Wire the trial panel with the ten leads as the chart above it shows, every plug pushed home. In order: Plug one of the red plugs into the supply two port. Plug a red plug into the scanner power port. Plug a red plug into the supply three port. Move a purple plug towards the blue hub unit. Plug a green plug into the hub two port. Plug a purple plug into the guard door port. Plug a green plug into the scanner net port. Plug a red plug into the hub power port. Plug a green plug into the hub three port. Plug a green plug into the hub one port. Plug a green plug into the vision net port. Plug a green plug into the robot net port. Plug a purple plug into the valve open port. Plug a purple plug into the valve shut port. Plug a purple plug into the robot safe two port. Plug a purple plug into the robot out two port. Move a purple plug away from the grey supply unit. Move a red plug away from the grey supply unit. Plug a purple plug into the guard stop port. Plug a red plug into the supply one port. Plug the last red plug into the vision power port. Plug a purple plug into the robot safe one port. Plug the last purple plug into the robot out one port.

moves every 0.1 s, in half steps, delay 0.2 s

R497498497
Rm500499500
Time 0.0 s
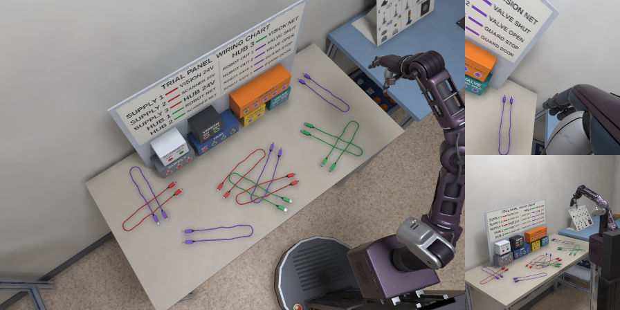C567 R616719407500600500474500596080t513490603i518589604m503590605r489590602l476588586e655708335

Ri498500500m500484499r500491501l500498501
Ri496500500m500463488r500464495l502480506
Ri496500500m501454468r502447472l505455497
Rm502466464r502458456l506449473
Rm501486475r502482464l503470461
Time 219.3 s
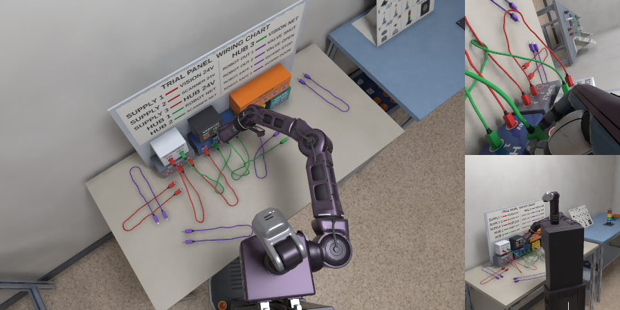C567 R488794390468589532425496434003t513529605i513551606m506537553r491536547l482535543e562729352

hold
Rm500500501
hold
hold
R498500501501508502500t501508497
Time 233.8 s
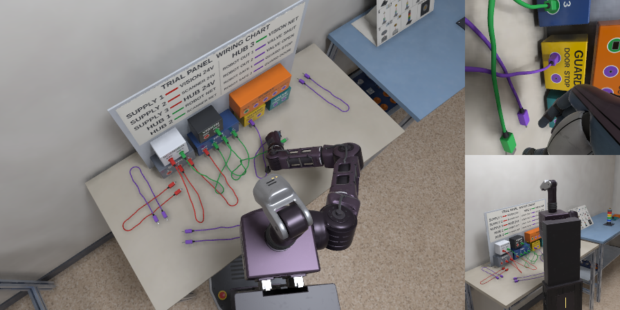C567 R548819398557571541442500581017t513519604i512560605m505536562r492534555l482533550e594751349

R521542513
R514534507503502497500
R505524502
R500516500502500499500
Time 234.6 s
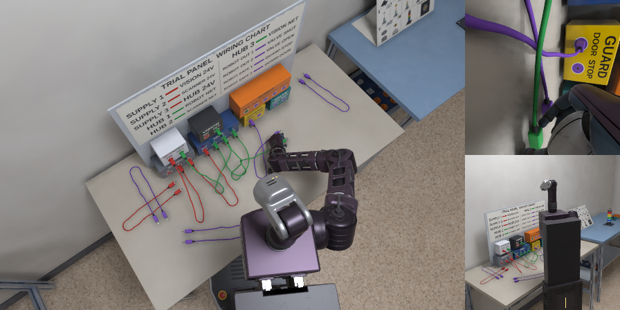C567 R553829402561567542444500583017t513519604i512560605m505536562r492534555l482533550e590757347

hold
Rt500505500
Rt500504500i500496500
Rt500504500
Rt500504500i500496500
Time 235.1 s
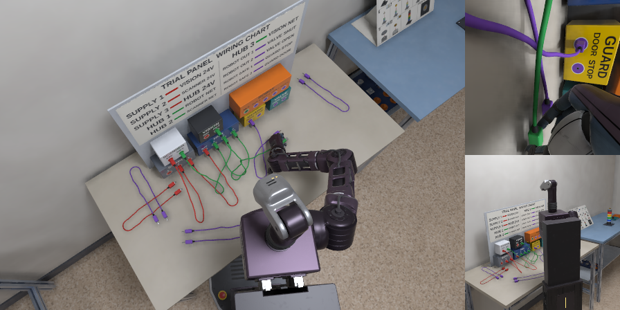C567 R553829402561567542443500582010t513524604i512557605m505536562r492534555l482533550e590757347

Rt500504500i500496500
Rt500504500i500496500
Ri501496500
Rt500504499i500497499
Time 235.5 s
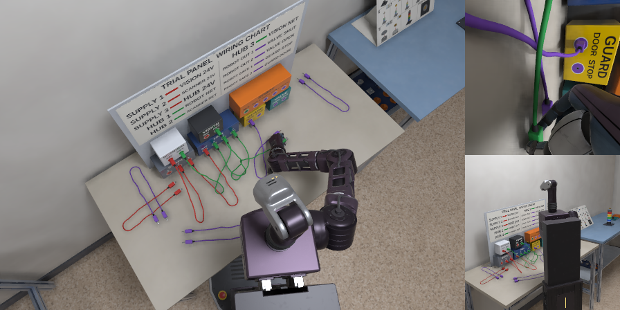C567 R553829402561567542443500582004t513528605i513553605m505536562r492534555l482533550e590757347

Rt501508497i501492497m500500498r500500498l500500498
Rt501512496i502489496m500500497
Rt501511496r500500497l501500498
Rt501512496i502489497m500500497l501501498
Rr500500498
Rt501511496m500500497r500500498l500500498
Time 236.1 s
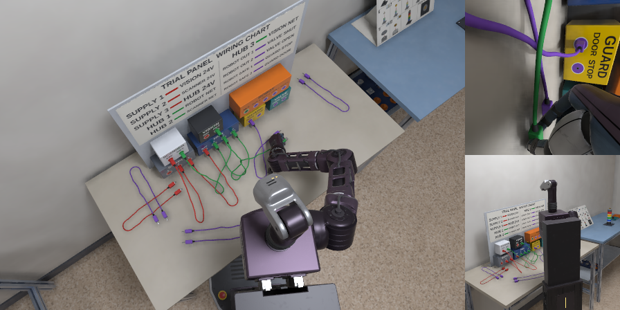C567 R553829402561567542443500582001t513530604i514552605m505537559r492534553l483533548e590757347

hold
Rm500500497r500500498l500500498
R499494498
R499484498m500500498r500500498l500501498
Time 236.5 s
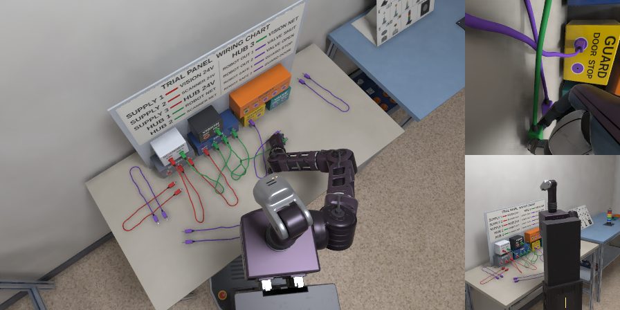C567 R553829402561567542443500582001t513530604i514552605m505537556r492534550l482533545e590757347

R499466498
R497452499500496500500e520470511
R495444498500488500500t502511497i501488496m500501499r500501499l500501499e529460512
R493442499500480500500
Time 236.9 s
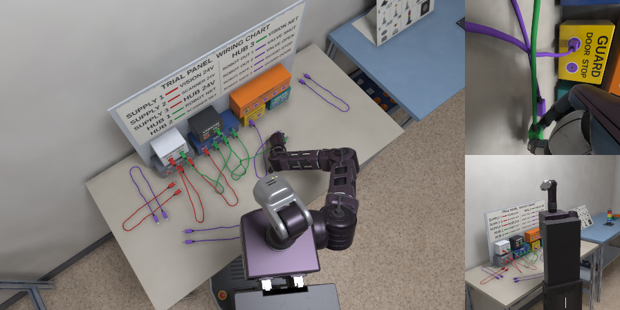C567 R553824402561567543443500582001t513530604i514552605m505537554r492534549l482534544e593754348

R490448497500470500500
R488452498500464500500
R488456498500460500500r500501499
R488456498501458502500
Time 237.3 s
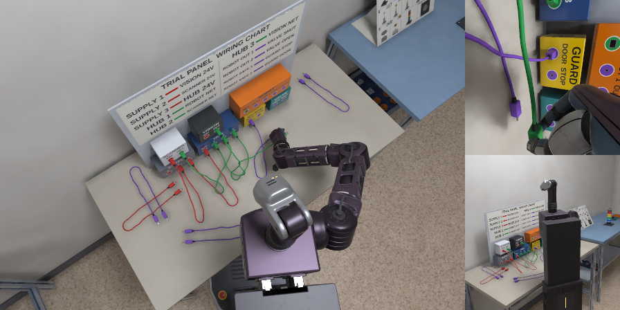C567 R552815402554567551431500573002t513530604i513552605m505538553r492534548l482535543e598748349

R488458496501458502500e540456492
R488456498501458502500e536454494
R488456498500458500500
R488458498500460500500
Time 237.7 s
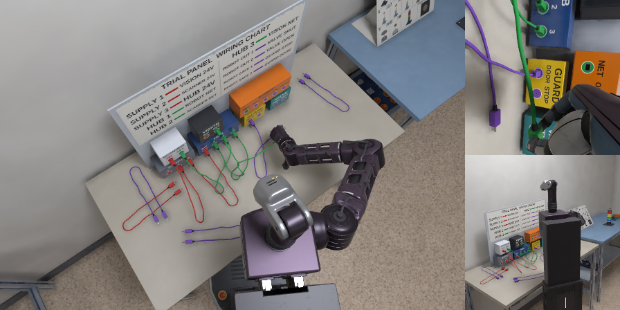C567 R549805402535567566412499548002t513530604i513552605m505538553r492535547l482535543e608737347

R485464500501460502500
R478470500501460502500
R470480501501460502500
R467490503500460500500
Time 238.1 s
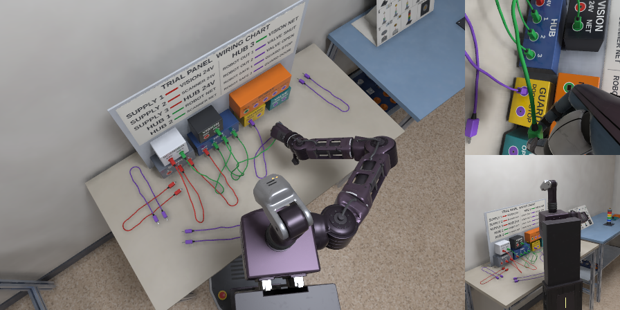C567 R546798402515567573402498522002t513530605i513552605m505538553r492535547l482535543e613731346

R462494502500458500500
R460492503500458500500
R460486503499458503500
R463482504499460503500
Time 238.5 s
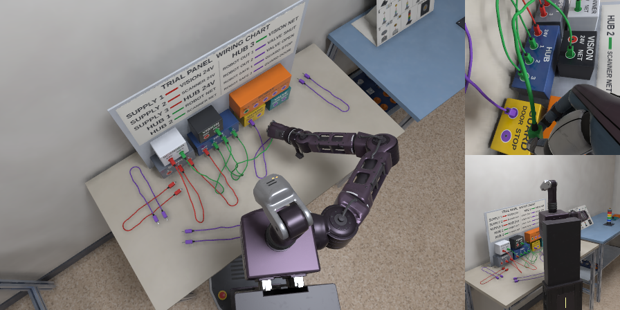C567 R538796403494567574400498494002t513530605i513552605m505538553r492535547l482535543e612728347

R465478504500460500500
R467472505500460500500
R471470503500460500500
R474470504499462503500
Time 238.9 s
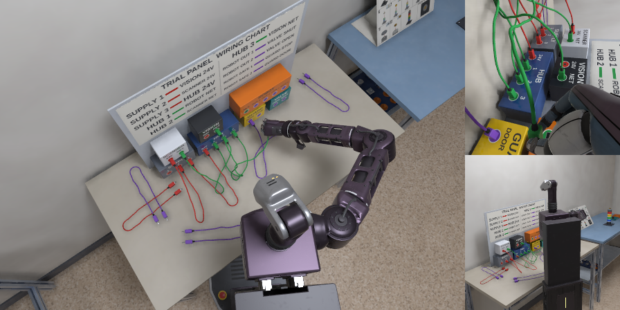C567 R531792404474567570406498467002t513530605i513552605m505538553r492535547l482535543e609726350

R474478506499466503500
R475490508498472501500
R476510514500480500500
R479528517t500511496r499501500
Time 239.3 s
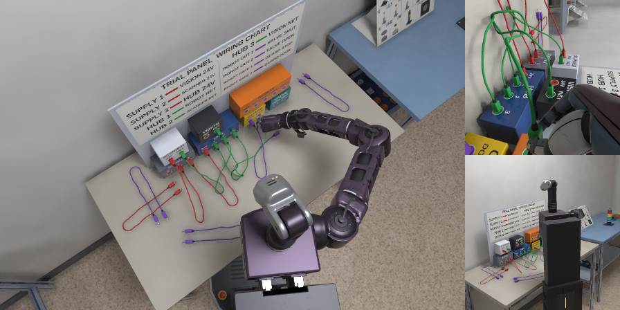C567 R526788405458567561416496446002t513530605i513552605m505538553r492535547l482535543e605726353

R483532516500496500500
R489524511
R495512504
hold
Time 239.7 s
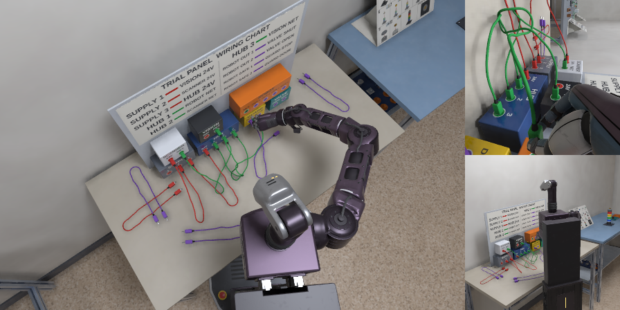C567 R522793408455567559418496442002t513530604i513552605m505538553r491536547l482535543e600730355

hold
hold
hold
hold
hold
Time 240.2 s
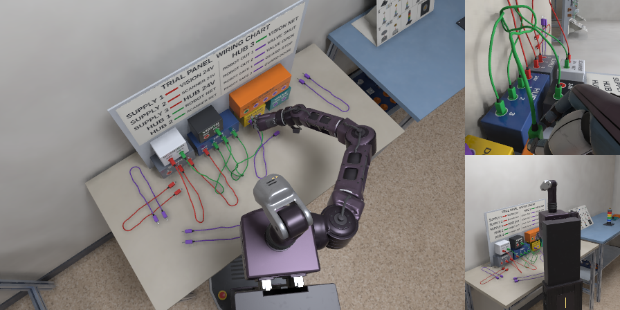C567 R522794408455567559418496442002t513530604i513552605m505538553r491536547l482535543e598731355

R490498508498498496500
R483496518498494494500
R478496524496492495500
R478496526496494495500
R481498523498496496500
R485498517501498497500
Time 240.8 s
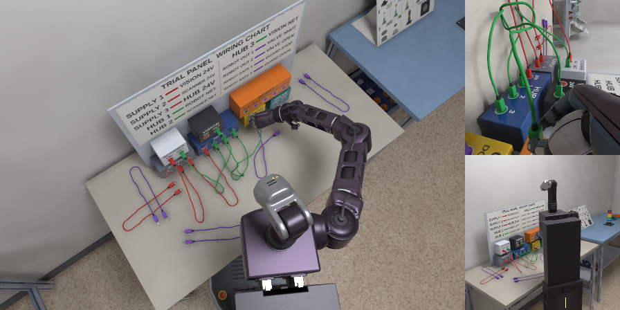C567 R520794411455569556420497440002t513530604i513552605m505538553r491536547l482535543e593731357

R489498509503498497500
R491498506503498497500
R493498505
hold
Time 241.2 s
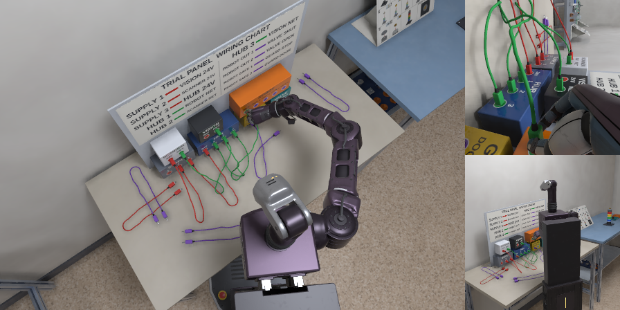C567 R517794415455570555422498438002t513530604i513552605m505538553r491536547l482535543e587731359

hold
hold
R493500505502498499500t500516493i503482492
R491498510505494496500t501522490i504476489
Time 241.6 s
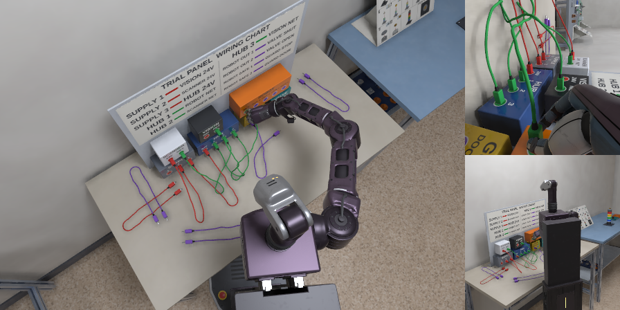C567 R517794416455570555422500437002t514530604i513552605m505538553r491536547l482535543e586731360

R487498516506492493500
R487498516506492493500t501523490i504477489
R485500515506492493500
R483502518506494493500
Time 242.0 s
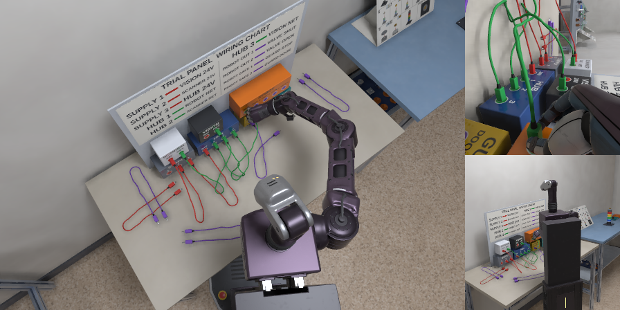C567 R516793417455570555425504434001t516531604i515551605m505538553r491536547l482535543e583731361

hold
hold
hold
R496502506t498517493i502482492
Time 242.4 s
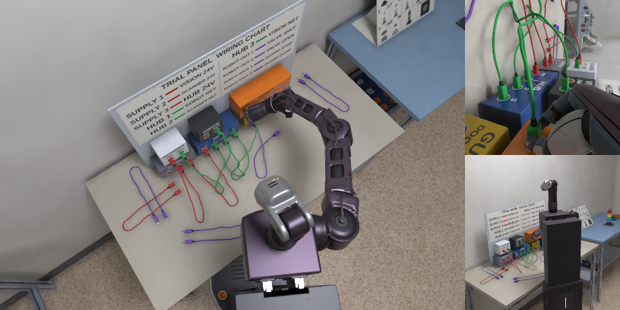C567 R515793418455571555427507432001t516531604i515551605m505538553r491536547l482535543e580730361

R498502501t499506498i500493498
R501502497500498500500t500499500i499501500
R502502495500498500500t499497500i498503500
R502498495t500495500i500504500
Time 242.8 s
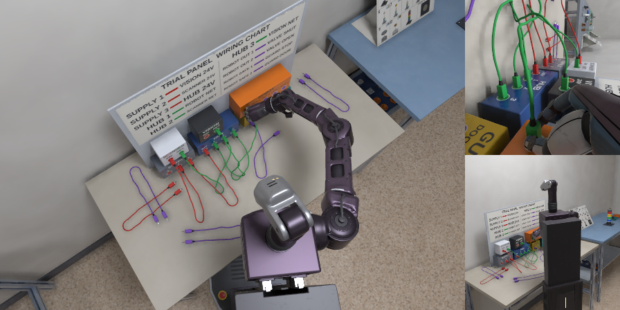C567 R515793418455570555427507432002t517530604i516552605m505538553r491536547l482535543e580730361

R503490492t498490500i499508500m500499504r500498502l500499503
R509474485t497491500i498505500m500499506r501497503
R515462474t497495500m500499506r500499505l501498505
R517460456500498500500i498500500m500500505r500500503l500500503
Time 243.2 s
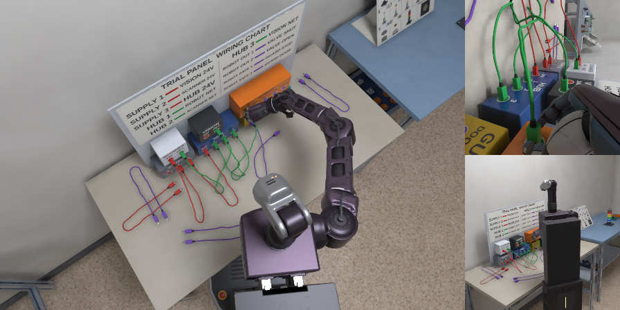C567 R516792417455570555428507431015t515521604i514560605m505537557r491534549l481534545e584728361

R514468438500494500500r500500502l500500502
R501486418500486500500m500500502r500500502l500500501
R488504401498482501500
R480518392498478501500t499500500m500500501r500500502l500500501
